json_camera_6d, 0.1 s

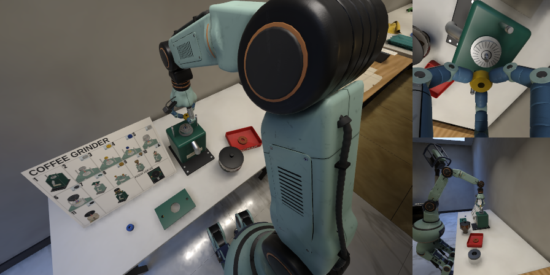R -80 -82 619, 1 59 80, -51 -69 52, 24, tips 0 -21 132, 17 10 132, -17 10 132. Base. Head -22 53. Camera 1452, 0 -60 -80
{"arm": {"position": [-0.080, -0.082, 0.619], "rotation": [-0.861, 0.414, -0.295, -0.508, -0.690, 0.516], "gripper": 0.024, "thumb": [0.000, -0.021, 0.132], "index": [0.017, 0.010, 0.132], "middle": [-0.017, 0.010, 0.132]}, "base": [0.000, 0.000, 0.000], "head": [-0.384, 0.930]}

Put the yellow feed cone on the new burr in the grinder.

{"arm": {"position": [-0.092, -0.064, 0.639], "rotation": [-0.827, 0.453, -0.334, -0.563, -0.665, 0.491], "gripper": 0.009, "thumb": [0.000, -0.018, 0.131], "index": [0.013, 0.007, 0.129], "middle": [-0.012, 0.008, 0.130]}, "base": [0.000, 0.000, 0.000], "head": [-0.384, 0.930]}
